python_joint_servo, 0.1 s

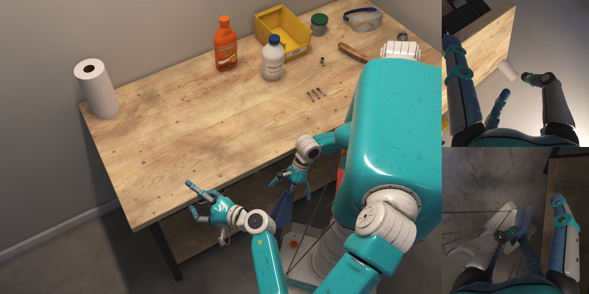R joints -10 2 -40 110 8 -81 125, 249 -21 802, 15 38 -91, 4 -93 -37, 0, tips 0 -3 125, 75 0 122, 0 9 124, -76 0 122. L joints 29 63 -48 131 -6 -54 -16, 498 237 1085, 92 -23 -30, 25 97 1, 30, tips 0 22 123, 95 0 110, 0 -22 123, -95 0 110. Torso joints 563. Camera 240 684 2070, 20 -54 -82, -96 -29 -5
right.servo_j([-0.177, 0.031, -0.701, 1.924, 0.137, -1.416, 2.189])
right.gripper.move(0.000)
right.move_thumb(0.000, -0.003, 0.125)
right.move_index(0.075, 0.000, 0.122)
right.move_middle(0.000, 0.009, 0.124)
right.move_ring(-0.076, 0.000, 0.122)
left.servo_j([0.502, 1.101, -0.845, 2.294, -0.099, -0.948, -0.272])
left.gripper.move(0.030)
left.move_thumb(0.000, 0.022, 0.123)
left.move_index(0.095, 0.000, 0.110)
left.move_middle(0.000, -0.022, 0.123)
left.move_ring(-0.095, 0.000, 0.110)
torso.move(0.563)

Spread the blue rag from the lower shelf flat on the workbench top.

right.servo_j([-0.177, 0.032, -0.701, 1.916, 0.139, -1.407, 2.188])
right.move_thumb(0.000, 0.017, 0.111)
right.move_middle(0.000, -0.015, 0.107)
left.servo_j([0.485, 1.085, -0.822, 2.291, -0.076, -0.950, -0.305])
left.gripper.move(0.031)
left.move_index(0.096, 0.000, 0.109)
left.move_middle(0.000, -0.021, 0.123)
left.move_ring(-0.096, 0.000, 0.109)
torso.move(0.571)
